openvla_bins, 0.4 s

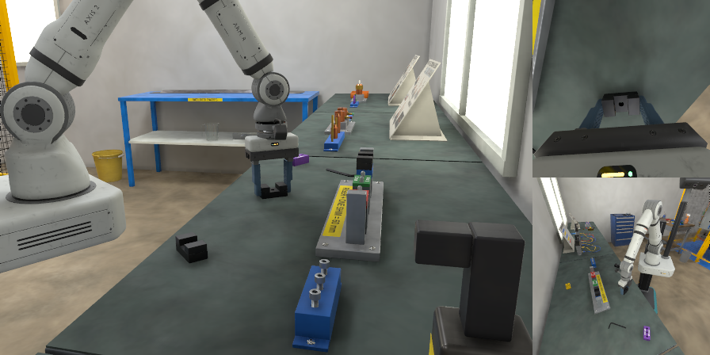R 15 24 1044, 3 96 28, -96 11 -28, 60. Base. Camera 323, -2 -96 -27

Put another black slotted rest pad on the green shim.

138 108 113 127 112 124 113 128 128 128
